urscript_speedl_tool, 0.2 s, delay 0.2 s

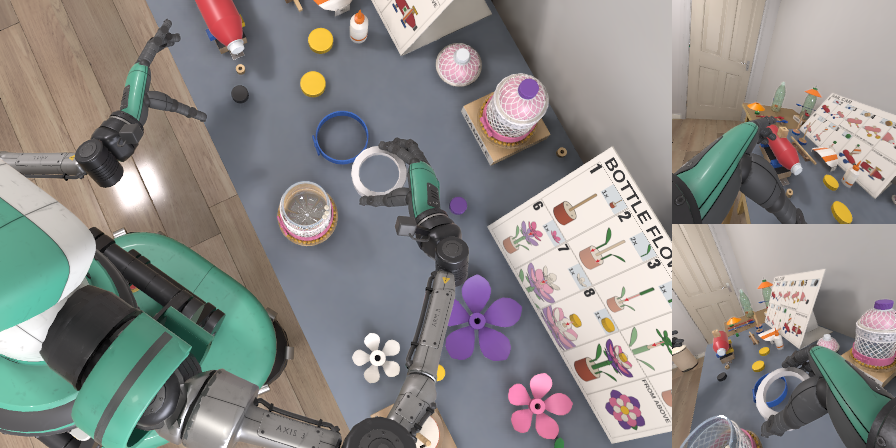R 69 1227 319, -68 65 34, 37 -9 92, 86, tips 15 -4 125, 21 94 127, 4 101 126, -12 98 121, -28 97 106. L -251 1210 489, 77 49 40, 33 24 -91, 96, tips 14 28 116, 25 -134 107, 4 -113 124, -13 -113 120, -28 -114 95. Base. Camera 1370, 0 98 19, 100 0 0

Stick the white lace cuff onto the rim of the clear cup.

speedl(in_tool([0.133, -0.130, 0.100, 0.12, -0.01, -0.12]), a=5) # right
rq_move(64) # right
set_thumb([0.000, 0.000, 0.000]) # right
set_index([0.000, 0.000, 0.000]) # right
set_middle([0.000, 0.000, 0.000]) # right
set_ring([0.000, 0.000, 0.000]) # right
set_little([0.000, 0.000, 0.000]) # right
speedl(in_tool([0.000, 0.000, 0.000, 0.00, 0.00, 0.00]), a=5) # left
rq_move(0) # left
set_thumb([0.000, 0.000, 0.000]) # left
set_index([0.000, 0.000, 0.000]) # left
set_middle([0.000, 0.000, 0.000]) # left
set_ring([0.000, 0.000, 0.000]) # left
set_little([0.000, 0.000, 0.000]) # left
set_base([0.000, 0.000, 0.00])
